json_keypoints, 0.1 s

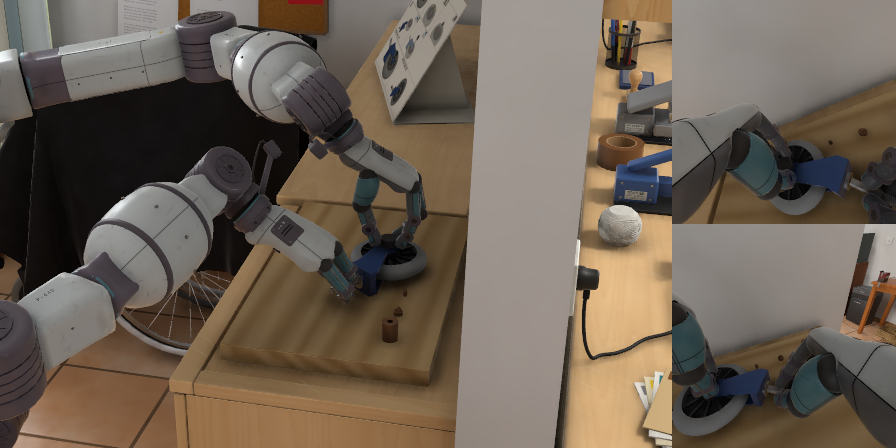R 843 -123 61, 40 41 -82, 71 -71 0, 3, tips 21 45 153, 29 67 154, 6 70 154. L 910 -16 91, -1 1 -100, -99 -12 0, 18, tips 23 -38 153, 31 -79 155, 5 -75 154. Camera 984 -1634 916, -9 89 -45, 100 10 0
{"right": {"points": [794.7, -171.3, 159.4, 834.9, -114.4, 61.0, 851.4, -130.8, 61.0], "thumb": [21.4, 45.0, 153.0], "index": [29.4, 66.9, 153.9], "middle": [5.9, 70.4, 153.7]}, "left": {"points": [910.3, -17.3, 210.5, 890.6, -18.6, 90.6, 928.7, -14.0, 90.4], "thumb": [22.9, -38.0, 152.7], "index": [30.8, -78.8, 155.1], "middle": [4.8, -74.7, 153.7]}}

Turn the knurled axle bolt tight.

{"right": {"points": [794.9, -171.7, 158.2, 836.1, -116.1, 59.6, 850.3, -130.3, 59.6], "thumb": [21.0, 55.8, 149.5], "index": [29.7, 62.5, 152.9], "middle": [6.2, 64.9, 151.3]}, "left": {"points": [910.3, -16.0, 210.5, 898.1, -15.8, 90.6, 921.2, -17.1, 90.5], "thumb": [25.2, -72.8, 138.5], "index": [29.4, -51.6, 144.9], "middle": [5.8, -65.0, 149.3]}}
